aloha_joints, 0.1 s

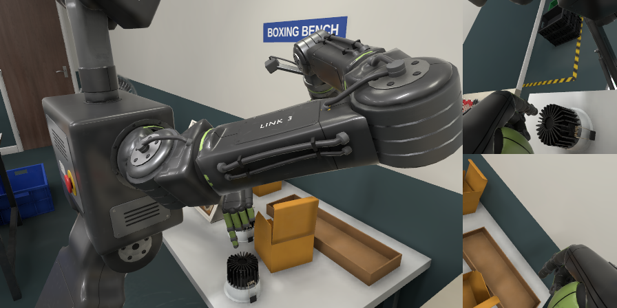R joints 129 59 -105 121 90 -70 49, 440 -199 384, 0 2 -100, 97 26 0, 39, tips 15 10 124, 15 84 126, 6 44 74, -10 41 66, -22 39 60. L joints 44 10 -60 110 77 -89 -64, 280 -89 140, 15 -18 -97, 79 61 1, 65, tips 15 8 124, 15 -101 125, 7 -43 74, -10 -40 66, -21 -39 59. Torso joints 451. Base. Camera -140 -625 613, 56 75 -36, 79 -61 -3
[0.771, 0.178, -1.049, 1.920, 1.339, -1.560, -1.109, 0.68, 0.015, 0.008, 0.124, 0.015, -0.101, 0.125, 0.007, -0.043, 0.074, -0.010, -0.040, 0.066, -0.021, -0.039, 0.059, 2.247, 1.035, -1.826, 2.106, 1.563, -1.227, 0.849, 0.40, 0.015, 0.010, 0.124, 0.015, 0.084, 0.126, 0.006, 0.044, 0.074, -0.010, 0.041, 0.066, -0.022, 0.039, 0.060, 0.451, 0.000, 0.000, 0.000]

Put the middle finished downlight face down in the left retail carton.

[0.770, 0.183, -1.044, 1.917, 1.344, -1.559, -1.117, 0.68, 0.015, 0.008, 0.124, 0.015, -0.101, 0.125, 0.007, -0.043, 0.074, -0.010, -0.040, 0.066, -0.021, -0.039, 0.059, 2.244, 1.023, -1.828, 2.098, 1.562, -1.226, 0.852, 0.40, 0.015, 0.010, 0.124, 0.015, 0.084, 0.126, 0.006, 0.043, 0.074, -0.010, 0.041, 0.066, -0.021, 0.039, 0.060, 0.451, -0.015, -0.015, -0.070]
